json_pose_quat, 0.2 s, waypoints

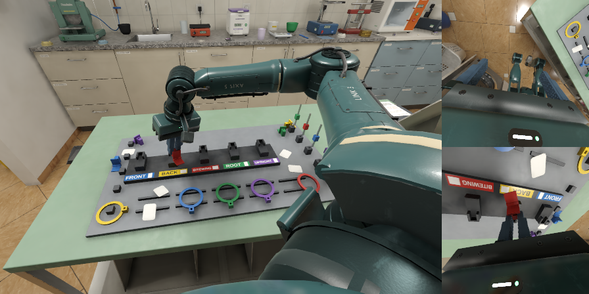R 496 -251 96, 26 10 -96, 11 98 14, 11. L 363 206 285, 0 0 -100, 0 -100 0, 110. Base. Head -43 40. Camera 91 -58 461, 56 -52 -64, -68 -73 0
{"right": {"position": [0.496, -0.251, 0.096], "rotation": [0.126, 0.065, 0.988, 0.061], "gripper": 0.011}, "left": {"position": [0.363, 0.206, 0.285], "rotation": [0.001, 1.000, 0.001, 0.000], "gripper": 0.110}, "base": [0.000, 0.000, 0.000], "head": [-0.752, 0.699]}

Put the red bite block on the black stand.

{"right": {"position": [0.488, -0.307, 0.103], "rotation": [0.133, 0.202, 0.967, 0.077], "gripper": 0.000}, "left": {"position": [0.362, 0.206, 0.285]}, "head": [-0.749, 0.698]}
